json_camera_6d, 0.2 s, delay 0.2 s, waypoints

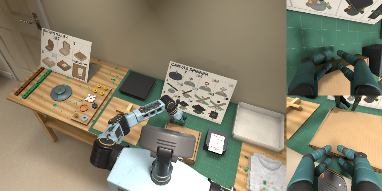R 158 326 1288, -3 -8 100, 100 2 3, 12, tips 19 -14 131, 19 14 132, -19 18 132, -19 -14 131. L 231 165 1436, 44 57 69, 82 6 -57, 11, tips 18 14 131, 19 -14 131, -19 -14 131, -19 14 131. Base. Camera 1270, 0 -63 -78
{"right": {"position": [0.158, 0.326, 1.288], "rotation": [0.020, -0.997, -0.076, 0.999, 0.017, 0.030], "gripper": 0.012, "thumb": [0.019, -0.014, 0.131], "index": [0.019, 0.014, 0.132], "middle": [-0.019, 0.018, 0.132], "ring": [-0.019, -0.014, 0.131]}, "left": {"position": [0.231, 0.165, 1.436], "rotation": [0.361, -0.820, 0.443, 0.821, 0.055, -0.568], "gripper": 0.011, "thumb": [0.018, 0.014, 0.131], "index": [0.019, -0.014, 0.131], "middle": [-0.019, -0.014, 0.131], "ring": [-0.019, 0.014, 0.131]}, "base": [0.000, 0.000, 0.000]}

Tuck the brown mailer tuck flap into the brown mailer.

{"right": {"position": [0.158, 0.342, 1.303], "rotation": [-0.004, -0.987, -0.160, 1.000, -0.005, 0.002], "gripper": 0.013, "thumb": [0.019, -0.015, 0.131], "index": [0.019, 0.015, 0.131], "middle": [-0.019, 0.018, 0.133], "ring": [-0.019, -0.014, 0.131]}, "left": {"position": [0.232, 0.165, 1.436], "rotation": [0.362, -0.822, 0.440, 0.820, 0.056, -0.569], "gripper": 0.012, "thumb": [0.018, 0.014, 0.131], "index": [0.019, -0.014, 0.131], "middle": [-0.019, -0.013, 0.131], "ring": [-0.019, 0.016, 0.131]}, "base": [0.000, -0.001, 0.000]}
